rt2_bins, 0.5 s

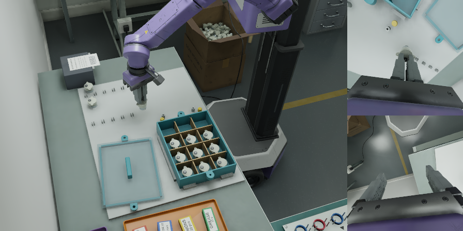R 330 -75 274, 0 0 -100, 0 100 0, 94. L 554 342 113, 0 0 -100, 89 46 0, 10. Base. Camera 646 1285 1036, -15 -67 -73, -98 20 1

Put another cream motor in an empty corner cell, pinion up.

0 128 128 128 128 128 128 0 108 157 129 130 127 200 254 128 128 128
